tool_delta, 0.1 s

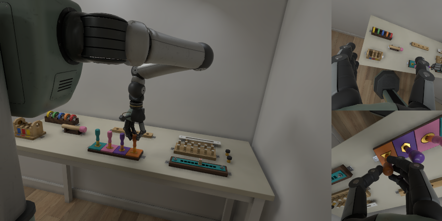R -113 413 840, 1 100 1, -85 0 52, 18, tips 0 -16 145, 23 9 145, 0 19 147, -23 10 145. L -730 81 912, 24 77 60, 97 -25 -7, 126, tips 0 76 145, 23 -74 147, 0 -74 147, -23 -74 147. Base. Camera 520, 3 30 95, 100 -9 0

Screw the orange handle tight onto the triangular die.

R500499501500501556485t500509497i500500500m500488496r500500500 L500500500500500500500 B500500500
